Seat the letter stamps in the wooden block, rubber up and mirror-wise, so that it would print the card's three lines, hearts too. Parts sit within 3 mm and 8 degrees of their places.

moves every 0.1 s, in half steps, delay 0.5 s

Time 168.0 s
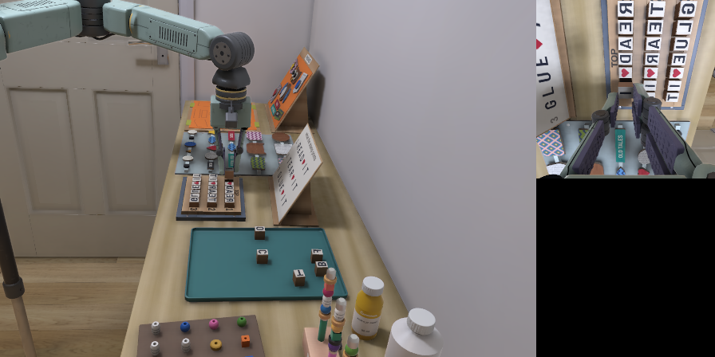C526 R484607482500600500400500492018e402536519

R500506500
hold
hold
R501504498500500500510
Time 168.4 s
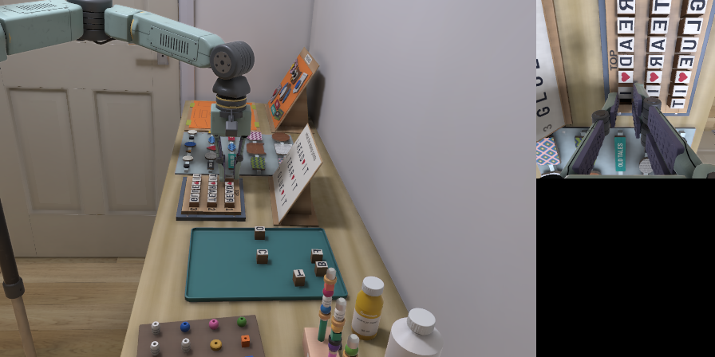C526 R484612481500600500400500492018e403538519

R501504498500500500506
hold
hold
R499490502
R499474502
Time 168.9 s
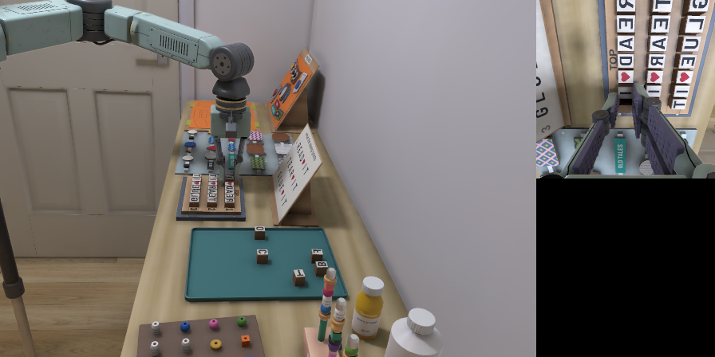C526 R484612481500600500400500492018e403539519

R500472500500500500476
R500486500
R500498500
hold
